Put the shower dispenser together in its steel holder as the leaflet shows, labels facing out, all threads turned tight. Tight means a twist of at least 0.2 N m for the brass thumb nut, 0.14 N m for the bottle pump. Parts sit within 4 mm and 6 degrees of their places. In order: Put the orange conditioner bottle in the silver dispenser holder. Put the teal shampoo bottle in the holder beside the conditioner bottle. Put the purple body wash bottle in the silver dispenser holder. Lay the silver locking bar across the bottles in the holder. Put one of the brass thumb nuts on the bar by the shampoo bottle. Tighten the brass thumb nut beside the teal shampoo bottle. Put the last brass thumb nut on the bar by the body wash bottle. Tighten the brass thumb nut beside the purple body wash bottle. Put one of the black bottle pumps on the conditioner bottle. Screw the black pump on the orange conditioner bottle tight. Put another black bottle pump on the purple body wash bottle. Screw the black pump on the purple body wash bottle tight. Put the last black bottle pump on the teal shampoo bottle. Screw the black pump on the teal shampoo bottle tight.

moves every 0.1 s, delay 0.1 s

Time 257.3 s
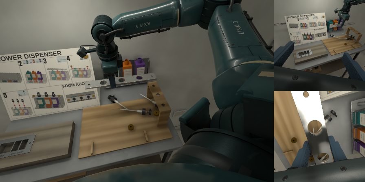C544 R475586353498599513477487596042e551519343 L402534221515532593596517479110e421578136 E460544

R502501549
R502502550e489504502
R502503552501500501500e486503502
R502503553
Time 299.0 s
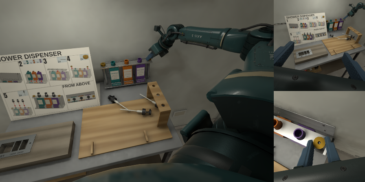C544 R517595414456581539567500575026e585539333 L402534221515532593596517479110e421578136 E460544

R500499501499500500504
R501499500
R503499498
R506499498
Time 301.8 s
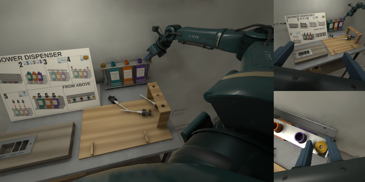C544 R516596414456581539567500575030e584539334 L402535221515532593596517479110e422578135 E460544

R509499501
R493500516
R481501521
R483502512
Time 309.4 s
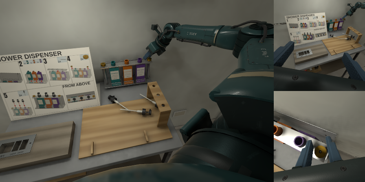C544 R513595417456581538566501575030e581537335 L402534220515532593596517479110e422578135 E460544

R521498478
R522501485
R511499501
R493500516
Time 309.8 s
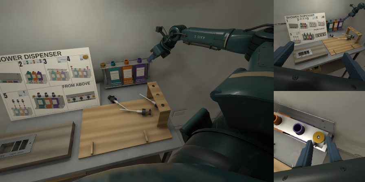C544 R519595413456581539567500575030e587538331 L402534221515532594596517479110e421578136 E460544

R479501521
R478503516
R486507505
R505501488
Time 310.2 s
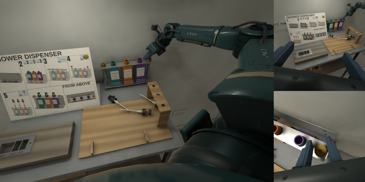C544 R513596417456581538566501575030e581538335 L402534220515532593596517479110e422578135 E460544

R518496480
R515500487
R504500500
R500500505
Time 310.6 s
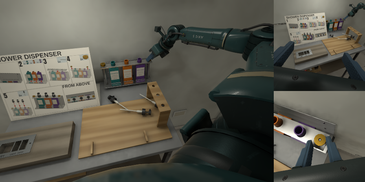C544 R517595413456581539566500575030e586538332 L402534221515532593596517479110e421578136 E460544

hold
hold
hold
R503500500
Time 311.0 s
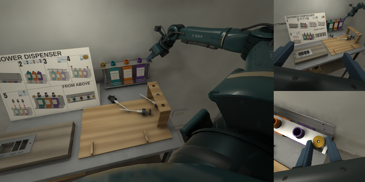C544 R517595414456581539566500575030e586538333 L402534221515532593596517479110e421578136 E460544

R505500502
R496500510
R486501517
R484500512
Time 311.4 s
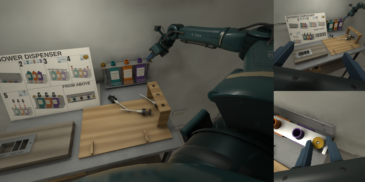C544 R516595416456581538566501575031e584538334 L402534221515532594596517479110e421578136 E460544

R490501500
R506500485
R520499479
R521502485
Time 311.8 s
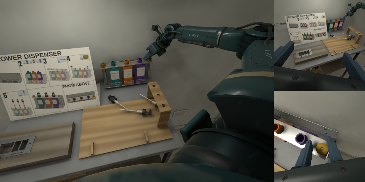C544 R516595414456581539567500575031e583538334 L402534221515532593596517479110e422578135 E460544

R510499501500500500500
R493500517e485496510
R480501521e474494517
R479503516
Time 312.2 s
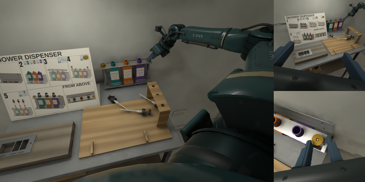C544 R518595415456582537566501575032e585539334 L402535221515532594596517479110e421578137 E460544

R485506505
R506501486
R521497479
R523501483
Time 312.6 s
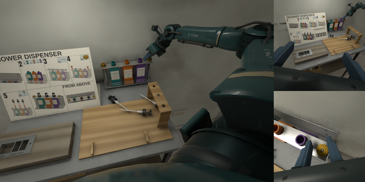C544 R515596414456581540566500575031e583538334 L402535221515532593596517479110e422578135 E460544

R513499499
R494499515
R480501521
R478503516
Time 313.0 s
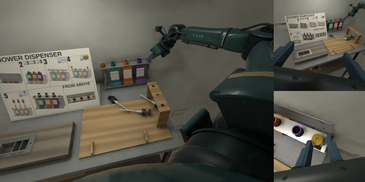C544 R518595415456581538566501575032e586538333 L402535221515532594596517479110e421578137 E460544

R486506505
R505502487
R521497479
R522499484
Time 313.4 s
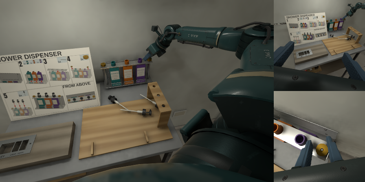C544 R515596414456581539566500575031e583538334 L402535221515532593596517479110e422578135 E460544

R511498500
R493500515
R480502520
R479503516
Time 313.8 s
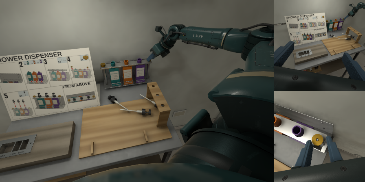C544 R517595415456581538566501575032e585539334 L402535221515532594596517479110e421578137 E460544

R487506504
R505501487
R518497480
R516501486
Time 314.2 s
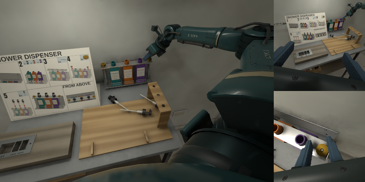C544 R515596415456581539566500575031e583538334 L402535221515532593596517479110e422578135 E460544

R505499499
R498499506
R497501505
R498500502
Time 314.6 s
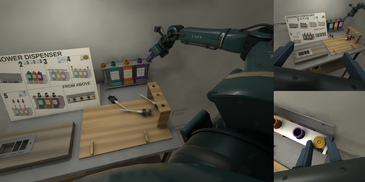C544 R517596414456581539566500575030e586539333 L402535221515532593596517479110e422578135 E460544

hold
hold
hold
R506500499
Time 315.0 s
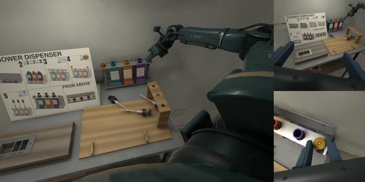C544 R517596414456581539566500575030e585539333 L402535221515532593596517479110e422578135 E460544

R508500500
R498500508e492496505 Le499500500
R488500516
R485500512
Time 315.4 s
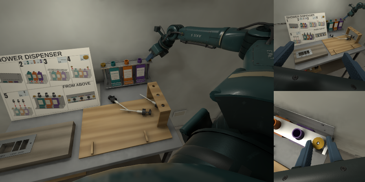C544 R516595416456581538566501575032e584538334 L402534221515532594596517479110e421578136 E460544

R490502500
R506501485
R520498480
R520499486
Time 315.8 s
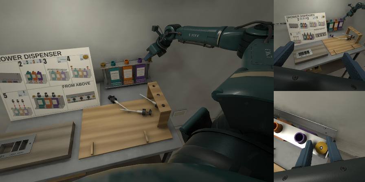C544 R516596414456581539567500575031e583537334 L402534221515532593596517479110e422578135 E460544

R511498501
R493500515
R479502520
R479504516
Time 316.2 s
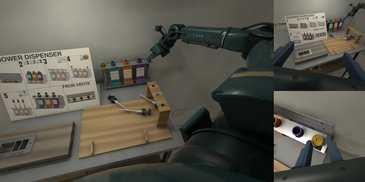C544 R517594415456581538566501575032e585538334 L402534221515532594596517479110e421578137 E460544

R486506505
R506501486
R521497478
R521499485
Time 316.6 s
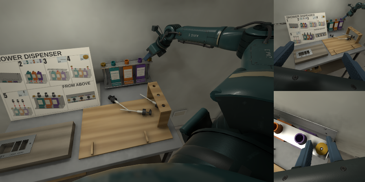C544 R516596414456581539566500575031e583537334 L402534221515532593596517479110e422578135 E460544

R511499501
R493500516
R480501520e474495517
R478503517e478494514
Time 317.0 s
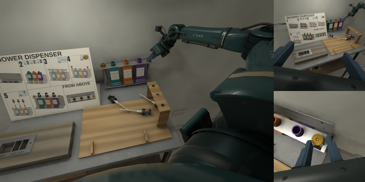C544 R517595415456582537566501575032e585538334 L402534221515532594596517479110e421578137 E460544

R487505504
R505501487
R518498480
R517501485
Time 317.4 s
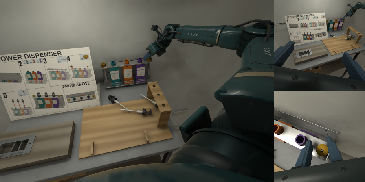C544 R515595415456580540566500575032e582536334 L402534221515532593596517479110e421578135 E460544

R506499498
R498499505
R496501505
hold
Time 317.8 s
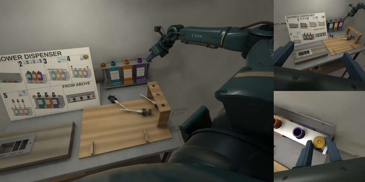C544 R517595414456581539566500575030e586537333 L402534221515532593596517479110e421578135 E460544

hold
hold
R500500501
R501500501
R505500499
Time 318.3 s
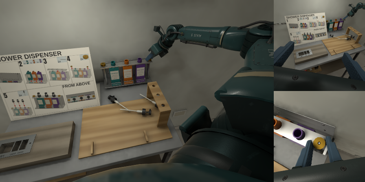C544 R517595414456581539567500575030e585537333 L402534221515532593596517479110e421578135 E460544

R508499500
R498499508
R487500516
R484500512
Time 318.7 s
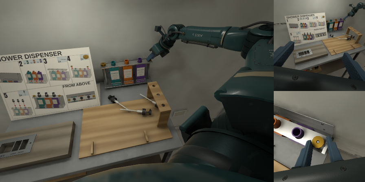C544 R517595415456581538566501575032e584537334 L402534221515532594596517479110e421578136 E460544

R490502501
R506501485
R520498479
R520500486
